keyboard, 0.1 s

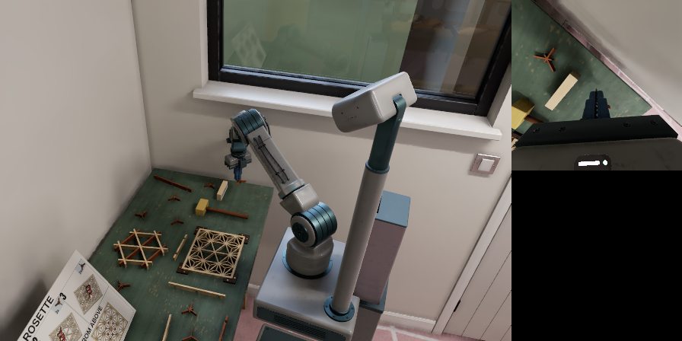R -27 1150 1499, 0 100 -1, 83 1 55, 2. Base. Camera 2064, 3 59 80, 100 -5 0

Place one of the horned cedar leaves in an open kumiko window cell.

> a3 r2 s10 x2
